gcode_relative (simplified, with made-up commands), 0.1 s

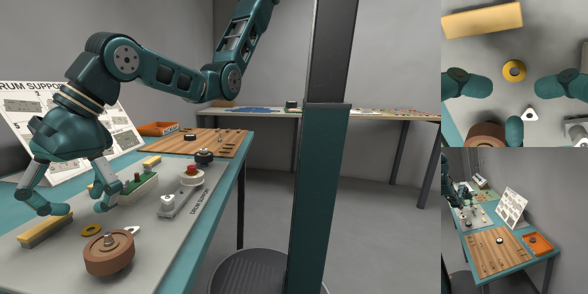R 257 513 48, 0 0 -100, -55 -83 0, 43, tips 0 -31 137, 25 15 138, -25 15 138. Base. Camera -49 719 234, 33 -90 -28, -94 -34 -1

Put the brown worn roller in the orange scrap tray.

G91 G1 X-18.5 Y9.4 Z11.5 A0.0 B0.0 C0.0 S66.6
M100 (thumb) 0.0 -1.2 1.9
